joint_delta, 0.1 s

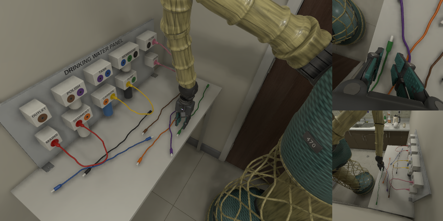R joints 120 10 -23 133 -55 23 -17, 433 -413 62, 4 4 -100, 76 -64 0, 29. Torso joints 782. Base. Camera 683 231 867, -17 -67 -72, -98 20 4

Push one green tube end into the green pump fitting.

R454491506479522524486499 B500500500
